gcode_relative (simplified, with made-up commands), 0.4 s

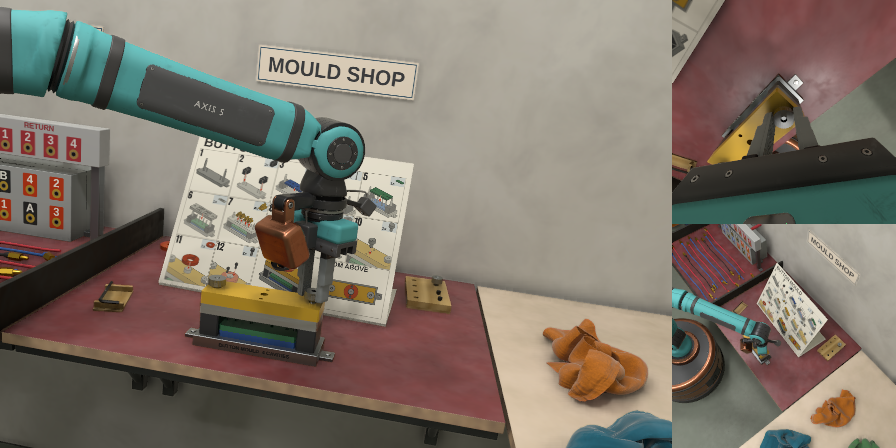R 594 -400 109, 0 0 -100, -22 -98 0, 27. Base. Camera -194 -816 444, 87 43 -24, 47 -88 11

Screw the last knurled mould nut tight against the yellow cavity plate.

G91 G1 X0.0 Y0.0 Z0.0 A0.0 B0.0 C-1.1 S0.2
